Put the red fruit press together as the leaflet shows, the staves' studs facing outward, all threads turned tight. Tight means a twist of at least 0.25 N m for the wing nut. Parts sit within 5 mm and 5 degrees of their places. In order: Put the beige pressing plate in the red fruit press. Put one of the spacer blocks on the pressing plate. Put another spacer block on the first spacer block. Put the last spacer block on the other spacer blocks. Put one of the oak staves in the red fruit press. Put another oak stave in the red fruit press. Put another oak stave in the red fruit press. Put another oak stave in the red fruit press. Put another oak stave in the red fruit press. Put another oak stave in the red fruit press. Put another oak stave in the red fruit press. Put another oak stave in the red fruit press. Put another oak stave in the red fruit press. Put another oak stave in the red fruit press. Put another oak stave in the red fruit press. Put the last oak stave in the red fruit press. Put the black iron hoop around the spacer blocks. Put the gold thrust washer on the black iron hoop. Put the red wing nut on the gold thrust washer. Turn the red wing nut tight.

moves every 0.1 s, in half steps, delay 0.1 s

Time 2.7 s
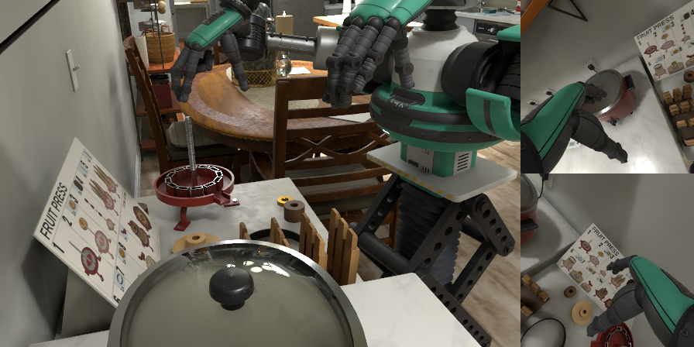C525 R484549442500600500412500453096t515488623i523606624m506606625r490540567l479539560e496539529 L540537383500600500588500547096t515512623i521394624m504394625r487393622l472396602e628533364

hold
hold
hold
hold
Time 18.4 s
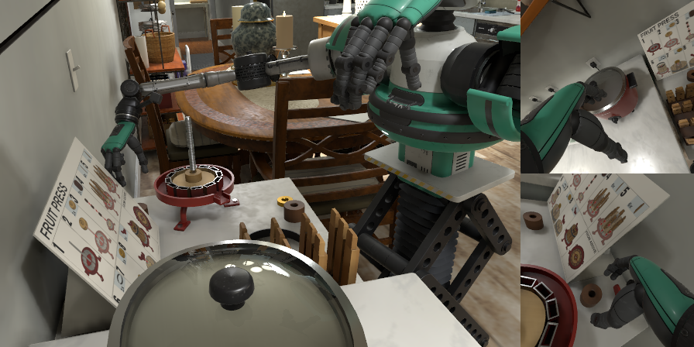C525 R418622508521597488448500414072t515503624i524590625m506590625r490540566l478539560e498565555 L541537382500600500587500549096t515512623i521394624m504394625r487393622l472396602e629533365

R498556469506510510500
R501534486503504505500
R502516496
R502506499499502503500
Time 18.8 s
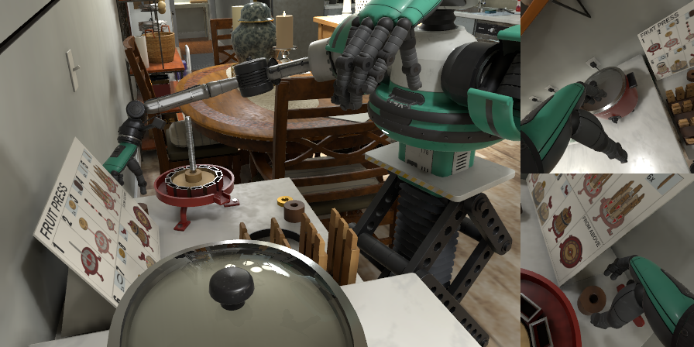C525 R417632502515598490443501418072t515503624i524590625m506590625r490540566l478539560e499569554 L541537382500600500587500549096t515512623i521394624m504394625r487393622l472396602e629533365

hold
hold
R510510501
R515520503
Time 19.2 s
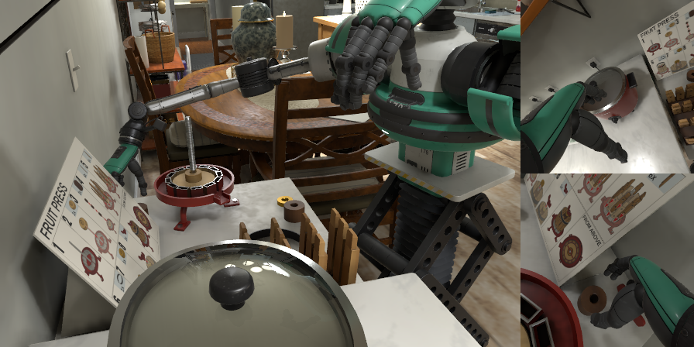C525 R417632502514598490442500418072t515503624i524590625m506590625r490540566l478539560e500569555 L541537382500600500587500549096t515512623i521394624m504394625r487393622l472396602e629533365

R514530504
R508532502
R505532501
R503524501t500504500i500497500m500497500
